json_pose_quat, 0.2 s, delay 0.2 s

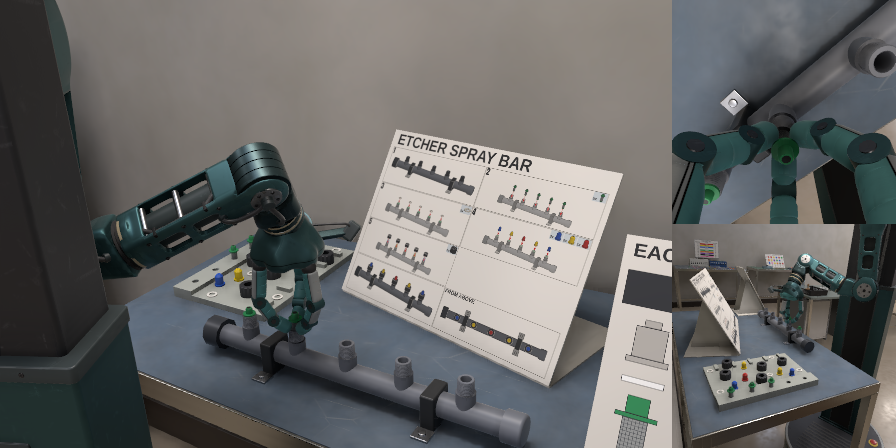R 191 -217 91, -1 -1 -100, -99 12 0, 10, tips 0 -14 152, 12 7 153, -11 6 152. Base. Camera -610 -416 556, 92 15 -37, 14 -99 -6
{"arm": {"position": [0.191, -0.217, 0.091], "rotation": [0.004, 0.665, -0.747, 0.001], "gripper": 0.010, "thumb": [0.000, -0.014, 0.152], "index": [0.012, 0.007, 0.153], "middle": [-0.011, 0.006, 0.152]}, "base": [0.000, 0.000, 0.000]}

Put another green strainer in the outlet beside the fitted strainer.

{"arm": {"position": [0.201, -0.213, 0.109], "rotation": [0.004, 0.677, -0.736, 0.000], "gripper": 0.025, "thumb": [0.000, -0.020, 0.152], "index": [0.017, 0.010, 0.153], "middle": [-0.018, 0.011, 0.152]}}
